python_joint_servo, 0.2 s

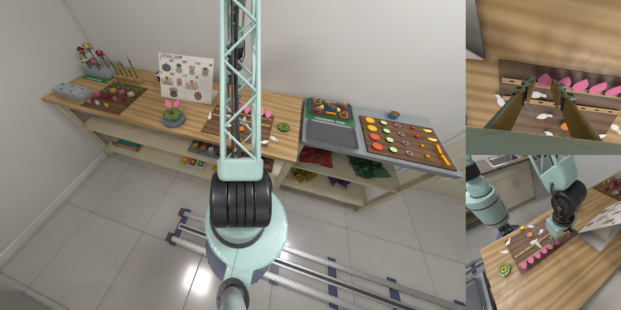R joints 72 48 98 3 41 15, 285 -734 60, 0 11 -99, -100 -2 0, 45. Torso joints 166. Base. Camera 3 141 745, 18 -55 -81, -95 -31 0
arm.servo_j([1.252, 0.831, 1.709, 0.052, 0.711, 0.261])
arm.gripper.move(0.045)
torso.move(0.166)
base.move(0.000, 0.000, 0.000)

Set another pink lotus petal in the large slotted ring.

arm.servo_j([1.253, 0.831, 1.708, 0.052, 0.711, 0.260])
arm.gripper.move(0.005)
